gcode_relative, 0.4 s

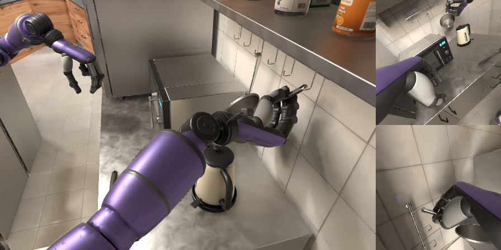R 1195 -170 446, 75 57 34, 56 -29 -77, 6, tips 25 64 217, 36 94 218, 7 97 219, -23 96 213, -49 100 191. L 518 451 250, 0 -18 -98, -98 21 -4, 46, tips 26 -46 218, 41 -118 220, 11 -118 220, -17 -71 116, -37 -68 104. Camera 728 -747 829, 20 78 -59, 97 -25 0

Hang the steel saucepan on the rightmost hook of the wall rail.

T1 G91 G1 X6.5 Y-1.2 Z-4.7 A-0.2 B-10.6 C5.6 S0.0
T2 G91 G1 X0.0 Y0.0 Z0.0 A0.0 B0.0 C0.0 S45.5
